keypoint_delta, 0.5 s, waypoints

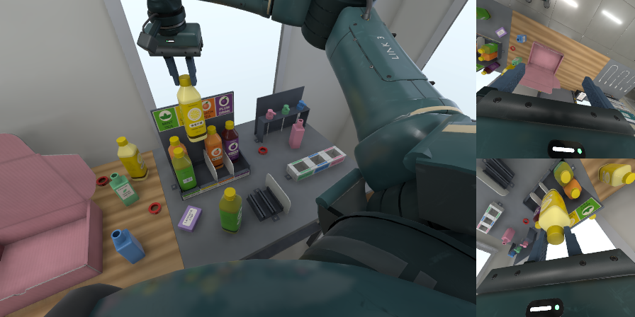R -134 220 492, 2 98 20, -100 1 4, 32. L -480 -38 4, 0 100 0, -81 0 -59, 110. Base. Head -36 46. Camera 626, 0 72 70, 100 0 0

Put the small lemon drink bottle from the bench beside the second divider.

R482573538470499502531499500 L500500499
